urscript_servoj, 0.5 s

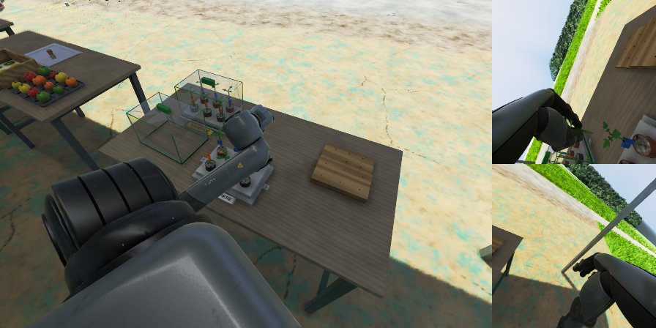R joints 60 93 -18 118 92 -93 44, 513 -303 1390, 0 0 -100, 100 0 0, 96, tips 17 -13 122, 29 106 123, 6 107 125, -18 107 121. L joints -18 26 5 128 -12 -66 13, 461 467 1035, 15 51 -85, -95 -16 -26, 0, tips 17 -36 124, 24 -52 125, 6 -44 72, -13 -40 65. Torso joints 766. Base. Head 52 50. Camera 98 60 1516, 40 50 -77, 78 -62 0
servoj([1.0429, 1.6169, -0.3097, 2.0585, 1.5984, -1.6183, 0.7653]) # right
rq_move(0) # right
set_thumb([0.017, -0.013, 0.122]) # right
set_index([0.029, 0.106, 0.123]) # right
set_middle([0.006, 0.107, 0.125]) # right
set_ring([-0.018, 0.107, 0.121]) # right
servoj([-0.3081, 0.4603, 0.0829, 2.2362, -0.2018, -1.1532, 0.2349]) # left
rq_move(255) # left
set_thumb([0.017, -0.036, 0.124]) # left
set_index([0.024, -0.052, 0.125]) # left
set_middle([0.006, -0.044, 0.072]) # left
set_ring([-0.013, -0.040, 0.065]) # left
set_torso([0.766])
set_base([0.000, 0.000, 0.0000])
set_head([0.8993, 0.8730])

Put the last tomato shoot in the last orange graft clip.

servoj([1.0419, 1.6169, -0.3102, 2.0600, 1.5969, -1.6171, 0.7662]) # right
servoj([-0.5384, 0.3762, 0.2737, 2.3382, -0.2237, -1.1399, 0.2856]) # left
set_thumb([0.017, -0.038, 0.123]) # left
set_index([0.024, -0.051, 0.125]) # left
set_middle([0.006, -0.044, 0.073]) # left
set_base([0.000, 0.000, -0.0003])
